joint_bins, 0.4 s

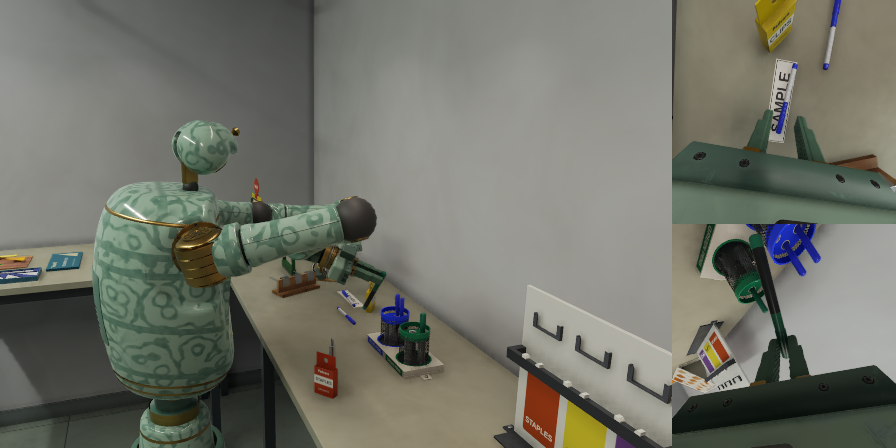R joints 113 18 -115 125 95 -141 26, 507 -125 1082, 85 -36 -39, 50 80 34, 13. L joints 80 38 -68 48 124 -106 -53, 608 335 933, -1 -30 -95, -100 7 -1, 31. Torso joints 330. Base. Camera -71 -1351 1540, 34 91 -23, 94 -35 1

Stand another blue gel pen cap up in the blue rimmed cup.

128 128 128 128 128 128 128 21 125 121 128 107 119 129 109 72 128 128 128 128
